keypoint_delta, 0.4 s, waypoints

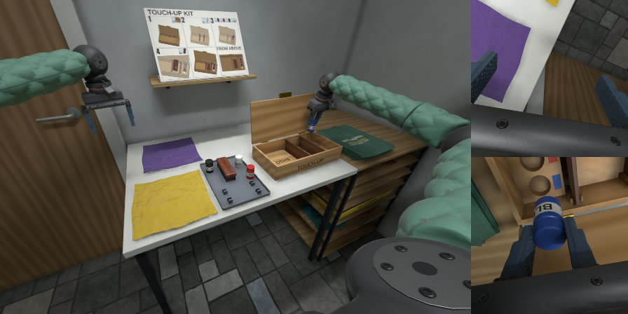R 393 373 912, -9 98 19, -90 0 -43, 33. L -435 275 634, 0 100 0, -82 0 -57, 110. Base. Head -35 32. Camera 522, 0 54 84, 100 0 0

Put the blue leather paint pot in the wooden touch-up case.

R509552507496500498506500503 B500500500 E501500
